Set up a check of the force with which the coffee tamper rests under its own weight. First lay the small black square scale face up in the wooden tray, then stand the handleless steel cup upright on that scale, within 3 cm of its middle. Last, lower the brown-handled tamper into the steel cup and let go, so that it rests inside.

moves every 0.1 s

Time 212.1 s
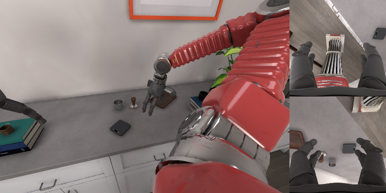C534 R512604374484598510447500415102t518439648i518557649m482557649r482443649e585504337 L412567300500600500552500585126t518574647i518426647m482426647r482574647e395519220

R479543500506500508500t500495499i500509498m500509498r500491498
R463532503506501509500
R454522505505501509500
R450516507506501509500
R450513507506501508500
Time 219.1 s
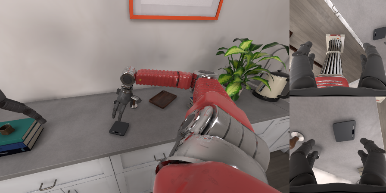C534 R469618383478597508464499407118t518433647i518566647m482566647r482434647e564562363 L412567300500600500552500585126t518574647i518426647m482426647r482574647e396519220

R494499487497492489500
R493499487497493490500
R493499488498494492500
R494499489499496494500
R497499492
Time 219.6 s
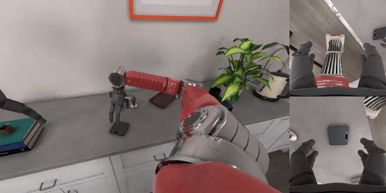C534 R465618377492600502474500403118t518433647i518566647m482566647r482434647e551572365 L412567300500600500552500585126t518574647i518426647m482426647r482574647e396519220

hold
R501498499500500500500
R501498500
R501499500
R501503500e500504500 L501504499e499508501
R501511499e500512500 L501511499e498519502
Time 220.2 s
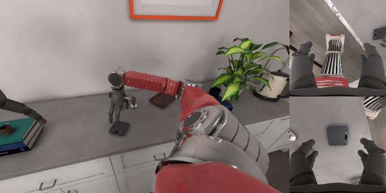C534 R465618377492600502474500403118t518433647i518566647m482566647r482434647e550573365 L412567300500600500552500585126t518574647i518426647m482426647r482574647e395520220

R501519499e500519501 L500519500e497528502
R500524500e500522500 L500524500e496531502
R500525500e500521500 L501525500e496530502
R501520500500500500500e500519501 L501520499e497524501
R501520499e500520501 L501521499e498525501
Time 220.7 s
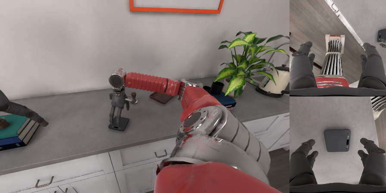C534 R467620376493600502474500403118t518433647i518566647m482566647r482434647e551572364 L413569299500600500552500585126t518574647i518426647m482426647r482574647e395523221

R501519500e500521501 L501519500e498526502
R500520500e500522501 L501520500e497527502
R501516500e500520501 L501516500e498524502
R501508499e500514501 L501509499e499517502
L501501499e499509500
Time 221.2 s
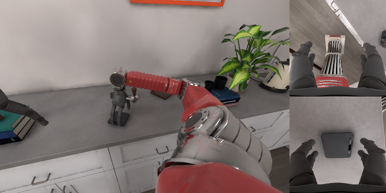C534 R468618375493600502474500403118t518433647i518566647m482566647r482434647e553571364 L414567298500600500552500585126t518574647i518426647m482426647r482574647e395525221

L501498499
hold
hold
hold
R499507500
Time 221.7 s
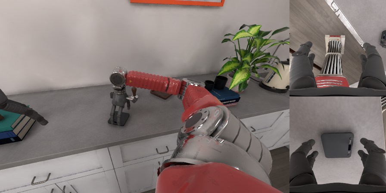C534 R468618375493600502474500403118t518433647i518566647m482566647r482434647e553572364 L414567298500600500552500585126t518574647i518426647m482426647r482574647e395526221

R498514500500499500500
R499515500
R500511500
R501506500
hold
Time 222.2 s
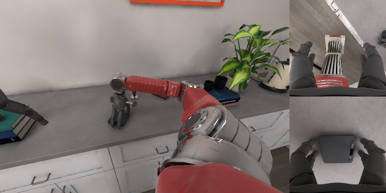C534 R467624376493600502475500403118t518433647i518566647m482566647r482434647e552574364 L414567298500600500552500585126t518574647i518426647m482426647r482574647e395526221

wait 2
R500499499t500504500i500497500m500496500r500504500
R500500499t500508500i500494500m500493500r500507500
R501500500t500511500i500491500m500490500r500510500
R501500500t500510500i500489500m500489500r500511500
R501500500t500507500i500490500m500495500r500505500
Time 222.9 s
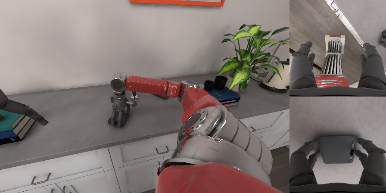C534 R467625376493600502475500403100t518443647i518559647m482557647r482443646e552574364 L414567298500600500552500585126t518574647i518426647m482426647r482574647e395526221

Rt500495500i500495500m500499500r500500501
R500501500t500500501i500491501m500489501r500510501
Rt500517501i500469499m500466498r500534498
Rt500535498i500447491m500447490r500554489
Rt500539496i500442487m500441486r500561485
R501499500
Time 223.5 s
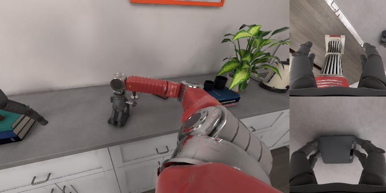C534 R467625376493600502475500403093t518445647i518554646m482554647r482445647e552574364 L414567298500600500552500585126t518574647i518426647m482426647r482574647e395526221

R502492501t500536496i500444488m500443486r500559486
R504482503t500534497i500448490m500447488r500555488
R511471510500501501500t500530498i500453492m500451491r500551491
R521467519500503501500t500526499i500458494m500456493r500546493
R531474529500505500500t500523499i500462496m500460495r500542495
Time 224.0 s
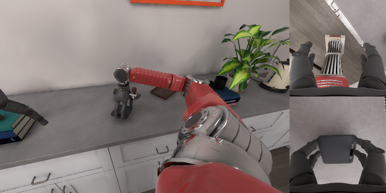C534 R473614382492600502472500404094t518444647i518554646m482554647r482444647e556568364 L414567298500600500552500585126t518574647i518426647m482426647r482574647e395526221

R536485534500506500500t500521500i500465497m500464496r500539496
R539493537500507500500t500519500i500467498m500466497r500537497
R540495538501507500500i500468498m500467497r500536497
R540496537501508500500t500518500i500469498r500535497
R540495538501508500500t500519500i500468498m500465497r500536497
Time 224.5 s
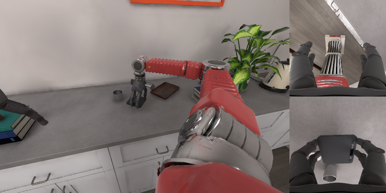C534 R494611402493600503459500409094t518444647i518554647m482554647r482444647e569551362 L414567298500600500552500585126t518574647i518426647m482426647r482574647e395526221

R540496537500508500500
R539496537500507500500t500520501i500466498m500464497r500538497
R540496538500507500500
R539496537501508500500
R540495537501508500500t500523499i500463496m500461495r500542495
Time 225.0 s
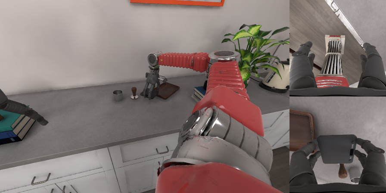C534 R512610420493600504448500414094t518444648i518554647m482554647r482444647e573542359 L414567298500600500552500585126t518574647i518426647m482426647r482574647e395526221

R540496537501508500500t500525499i500460495m500458494r500545494
R539496538500508500500t500526499r500546494
R538496537501507499500t500525499r500545494
R537498536501506499500r500544494
R534499532501505500500
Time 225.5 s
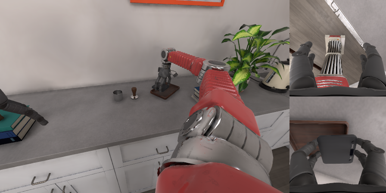C534 R535609442494600505437500423094t518444647i518554647m482554647r482444647e569551362 L414567298500600500552500585126t518574647i518426647m482426647r482574647e395526221

R528504526500504500500t500524500i500461496m500459495r500543495
R521507521
R511510512
R505509506
R503504503
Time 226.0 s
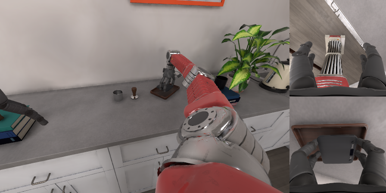C534 R543615450494600505435499424094t518444647i518554647m482554647r482444647e558559365 L414567298500600500552500585126t518574647i518426647m482426647r482574647e395526221

R501500501r500544495
hold
hold
hold
hold
R499505498
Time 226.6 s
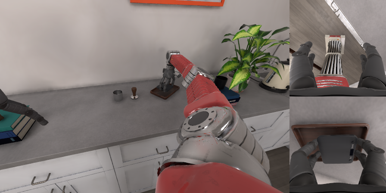C534 R543615450494600505435500424094t518444647i518554647m482554647r482444647e557560366 L414567298500600500552500585126t518574647i518426647m482426647r482574647e395526221

R498511497
R499515497
R500513498
R500510499
R501507500
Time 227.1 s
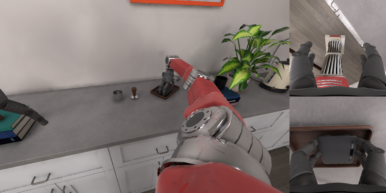C534 R542622449494600505435500424094t518444647i518554647m482554647r482444647e558562365 L414567298500600500552500585126t518574647i518426647m482426647r482574647e395526221

hold
hold
hold
Rt500512501i500480500m500479500r500523500
Rt500499500i500500501m500500501r500500501
R500498500i500501500m500501500r500499500
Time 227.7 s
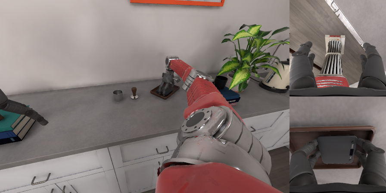C534 R542623449494600505435500424095t518443647i518554647m482554647r482443647e558563365 L414567298500600500552500585126t518574647i518426647m482426647r482574647e395526221

hold
R500497500t500500501i500501500m500500499r500500499
Rt500499500m500501500r500499500
Rt500495500i500504500m500505500r500496500
R501498499t500493499i500508500m500509500r500491500
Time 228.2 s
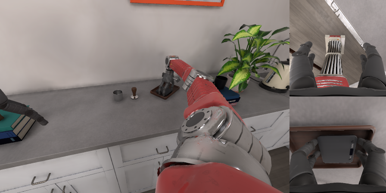C534 R542623449494600505435500424101t518441648i518557647m482558647r482440646e558562365 L414567298500600500552500585126t518574647i518426647m482426647r482574647e395526221

Rt500493499i500509500m500509500
Rm500506500r500496500
hold
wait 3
R500499499
hold
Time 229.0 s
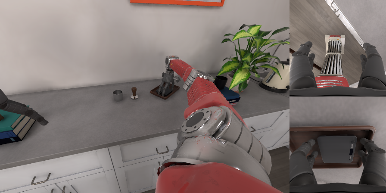C534 R542623449494600505435500424117t518434647i518566647m482566647r482433646e558562365 L414567298500600500552500585126t518574647i518426647m482426647r482574647e395526221

hold
hold
R501490500t500505500i500497500m500496500r500504500
R500479500i500496500m500495500r500505500
R497466499i500496500
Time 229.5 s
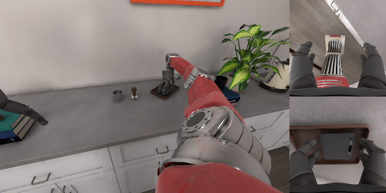C534 R542619449494600505435500424111t518437647i518564647m482563647r482437646e559561365 L414567298500600500552500585126t518574647i518426647m482426647r482574647e395526221

R492458497t500508501i500488502m500488502r500513502
R480459494t500498500i500500499m500499500r500501500
R468465492t500500501i500497501m500496501r500504501
R457476489t500497499i500504499m500505499r500495499
R451487488
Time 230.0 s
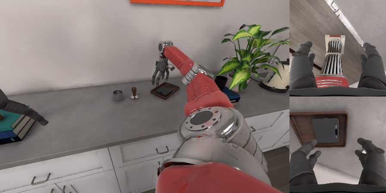C534 R526600445494600505435500424105t518439647i518560647m482559647r482441647e557557366 L414567298500600500552500585126t518574647i518426647m482426647r482574647e395526221

R448494487
R449496488
R448496487
R448496487
R448496487
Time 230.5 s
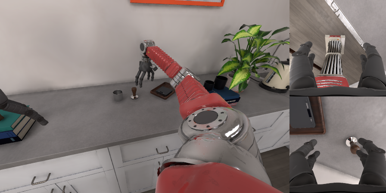C534 R498598439494600505435500424107t518439646i518561647m482561647r482439647e545562368 L414567298500600500552500585126t518574647i518426647m482426647r482574647e395526221

R448496487
R449496487
R448496487
R448496487
R449496488
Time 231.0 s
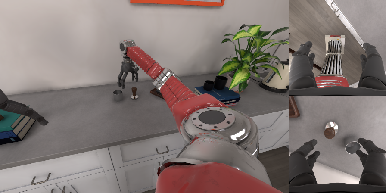C534 R470597432494600505435500424107t518439646i518561647m482561647r482439647e526563369 L414567298500600500552500585126t518574647i518426647m482426647r482574647e395526221

R452501488
R459508490501500501500
R469516492
R482520495
R491519497
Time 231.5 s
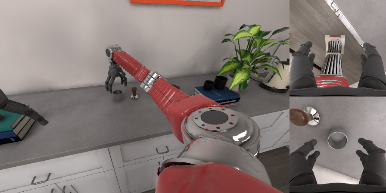C534 R453604428494600506435500424107t518439646i518561647m482561647r482439647e511564366 L414567298500600500552500585126t518574647i518426647m482426647r482574647e395526221

R497513499
R500506499
hold
hold
hold
hold
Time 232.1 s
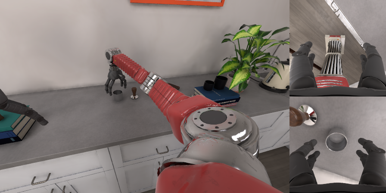C534 R452607428493600506435500424107t518439646i518561647m482561647r482439647e511566366 L414567298500600500552500585126t518574647i518426647m482426647r482574647e395526221

R502504500t500505501i500499500m500499500r500502500
R503510500t500508501i500496500m500495500r500505500
R503514500t500508500i500492500m500492500r500509500
R501514500t500508500i500490500m500489500r500511500
R501511500t500506500i500491500m500495500r500505500
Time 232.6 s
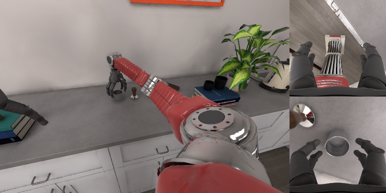C534 R453613428493600506435500424089t518449647i518553647m482553647r482449647e512568366 L414567298500600500552500585126t518574647i518426647m482426647r482574647e395526221

R501507499i500496500m500495500r500505500
R501503499t500496500i500499500m500498500r500502500
Rt500504500i500485499m500483499r500517499
Rt500497500i500499500m500499500r500501500
Rt500502500i500500499m500501500
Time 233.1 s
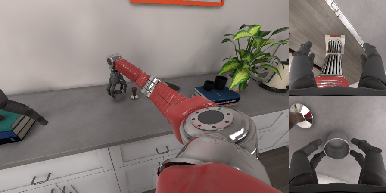C534 R453615428493600506435500424078t518450647i518544647m482544647r482457646e512569365 L414567298500600500552500585126t518574647i518426647m482426647r482574647e395526221

R501499500t500501499i500506500m500506500
hold
Ri500497500m500498500r500502500
Rt500504500i500493500m500494500r500507500
R500499499t500507500i500490500m500491500r500510500
Rt500510500i500489500m500489500r500512500
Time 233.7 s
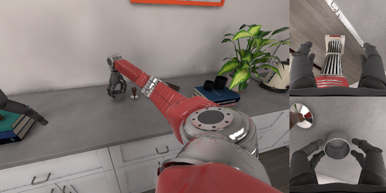C534 R453615428493600506435500424072t518455646i518542646m482543647r482457647e512570365 L414567298500600500552500585126t518574647i518426647m482426647r482574647e395526221

R501500500t500511500i500488500m500488500r500512500
R501500500t500511500i500494500m500489500r500506500
R501500499t500504500i500499500m500495500r500501500
R501500499t500505499i500490498m500491498r500510498
Rt500519495i500469491m500471491r500531491
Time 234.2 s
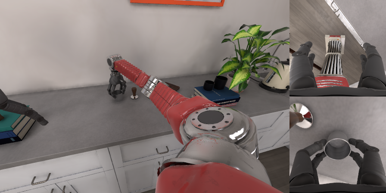C534 R453616428493600506435500424055t518464647i518536647m482534647r482464647e512570365 L414567298500600500552500585126t518574647i518426647m482426647r482574647e395526221

R501500500t500533489i500453480m500455480r500547480
Rt500536486i500449476m500451476r500551475
hold
hold
R501490499
R501478499i500450475
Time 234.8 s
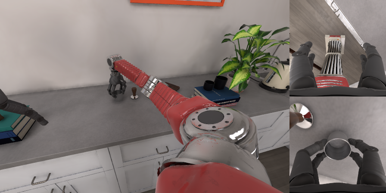C534 R453615428494600506435500424050t519467646i518533646m482532646r482467646e512569365 L414567298500600500552500585126t518574647i518426647m482426647r482574647e395526221

R501463500
R503452500
R512450503
R524454506
R538467510
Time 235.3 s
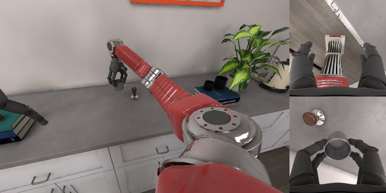C534 R458593429493600506435500424050t519467646i518533646m482532646r482467646e514559368 L414567298500600500552500585126t518574647i518426647m482426647r482574647e395526221

R548482512
R553493513
R554498514e535503502
R555500515
R555501514
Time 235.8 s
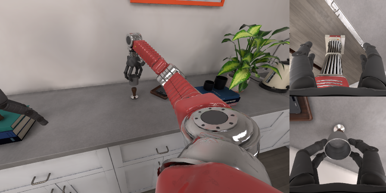C534 R484589437493600506435500424050t519467646i518533646m482532646r482467646e531559369 L414567298500600500552500585126t518574647i518426647m482426647r482574647e395526221

R556500514
R554500514
R555500515
R555500514
R555501514
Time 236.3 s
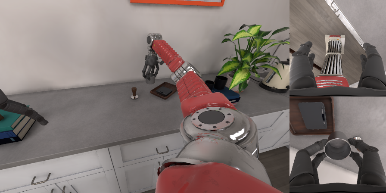C534 R514590445493600506435500424050t519467646i518533646m482532646r482467646e547556369 L414567298500600500552500585126t518574647i518426647m482426647r482574647e395526221

R554502514
R548509513
R542517511
R529524508
R518525504
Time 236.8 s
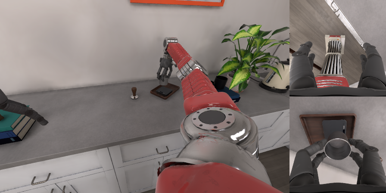C534 R537598451493600506435500424050t519467646i518533646m482532646r482467646e551553368 L414567298500600500552500585126t518574647i518426647m482426647r482574647e395526221

R508521502
R504514500
R501507499
R501501500
hold
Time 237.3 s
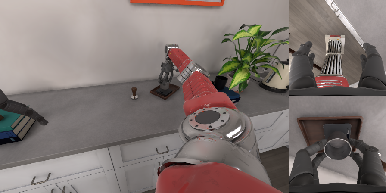C534 R539605452493600506435500424050t519467646i518533646m482532646r482467646e552556367 L414567298500600500552500585126t518574647i518426647m482426647r482574647e395526221

hold
hold
R501504499
R501509499
R501510500
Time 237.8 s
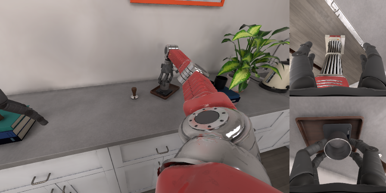C534 R539607452493600506435500424050t519467646i518533646m482532646r482467646e552557367 L414567298500600500552500585126t518574647i518426647m482426647r482574647e395526221

R501509500
R500507499
R500506499
hold
Ri501450475m501451476r501550475
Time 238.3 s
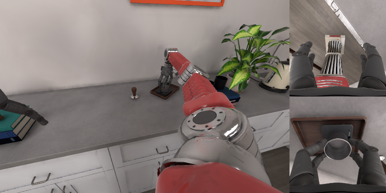C534 R539611452493600506435500424050t519467646i518533646m482532646r482467646e553558367 L414567298500600500552500585126t518574647i518426647m482426647r482574647e395526221

R501500500i501450475m501451476r501550475
Ri501450475m501451476r501550475
Rt499526492i501460485m501461485r501540485
Rt500509498i500485497m500486497r500515497
R501499500t500499500i500500501m500500501r500500501
Rm500501500r500499500
R501498500i500501500
Rt500500499
Rt500498500i500502499m500502500r500498500
Rt500493500i500506499m500507500r500493500
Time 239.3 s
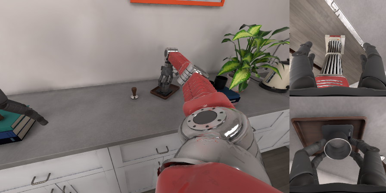C534 R539611452493600506435500424057t519464645i518537646m482535646r482465646e552558367 L414567298500600500552500585126t518574647i518426647m482426647r482574647e395526221

R500497499t499488501i500510500m500512500r500488500
Rt499490501r500490500
Rt499495501m500506500r500494500
R501498500t500503500i500498500m500498500r500502500
R500491500t500506500i500492500m500492500r500508500
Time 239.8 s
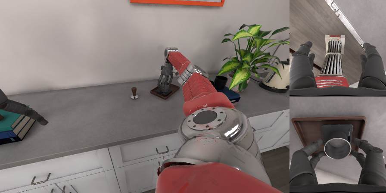C534 R539610452493600506435500424074t518455647i518545646m482545646r482455647e552558367 L414567298500600500552500585126t518574647i518426647m482426647r482574647e395526221

R498482499t500518498i500474497m500474497r500526497
R492471496t500501500i500499500m500499500r500501500
R484466494t500498500
R472470490t500493501m500512501
R460478487500500501500
